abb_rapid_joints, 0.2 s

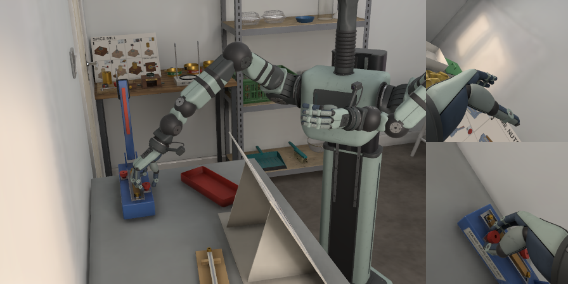R joints 128 5 -25 85 -5 -9 22, 605 -417 78, 0 0 -100, 83 -55 0, 27, tips 13 18 104, 20 56 106, 5 58 105, -9 34 55. L joints 142 34 20 137 -60 50 0, 485 49 356, 37 -91 17, -92 -39 -10, 81, tips 13 10 103, 18 -89 104, 3 -89 105, -11 -90 102. Torso joints 666. Base. Camera 1606 509 755, -77 -52 -37, -54 84 -4
T_ROB_R: MoveAbsJ [128.0,5.2,-25.2,84.9,-5.4,-8.8,21.6], vmax, fine, tool0;
T_ROB_R: g_MoveTo 27.0;
T_ROB_R: Set_thumb [12.8,17.5,104.1];
T_ROB_R: Set_index [19.7,56.4,105.9];
T_ROB_R: Set_middle [4.7,57.9,105.3];
T_ROB_R: Set_ring [-8.8,33.5,54.9];
T_ROB_L: MoveAbsJ [142.5,33.8,19.8,137.3,-60.0,50.2,-0.5], vmax, fine, tool0;
T_ROB_L: g_MoveTo 80.6;
T_ROB_L: Set_thumb [12.6,10.3,103.3];
T_ROB_L: Set_index [17.8,-89.0,104.3];
T_ROB_L: Set_middle [3.3,-89.5,105.3];
T_ROB_L: Set_ring [-10.6,-90.1,102.1];
Set_torso [666.4];
Set_base [0.0,0.0,0.0];

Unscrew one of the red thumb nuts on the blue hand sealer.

T_ROB_R: MoveAbsJ [127.1,13.9,-28.9,80.3,-26.2,-8.1,-4.4], vmax, fine, tool0;
T_ROB_R: g_MoveTo 7.4;
T_ROB_R: Set_thumb [14.8,39.5,98.1];
T_ROB_R: Set_index [18.7,43.4,101.9];
T_ROB_R: Set_middle [4.7,47.9,101.3];
T_ROB_R: Set_ring [-8.8,33.5,52.9];
T_ROB_L: MoveAbsJ [142.6,33.8,19.7,137.3,-59.9,50.2,-0.3], vmax, fine, tool0;
Set_base [0.1,-0.1,0.0];
